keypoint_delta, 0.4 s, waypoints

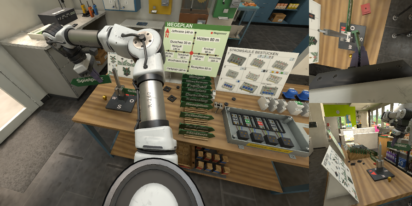R -272 387 483, 35 93 7, 17 1 -99, 3. Base. Camera 1463, 0 76 65, 100 0 0

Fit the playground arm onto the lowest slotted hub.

R476563588505501472492501481
